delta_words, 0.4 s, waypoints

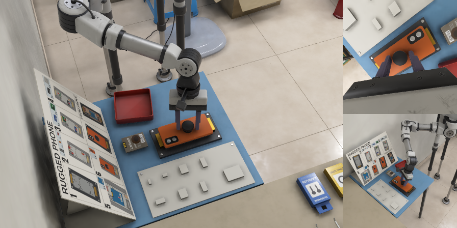R 29 1072 738, -1 95 -30, -100 0 3, 48. Camera 1126, -2 81 59, 100 2 0

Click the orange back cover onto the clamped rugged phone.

R left 3 up 50 away 7
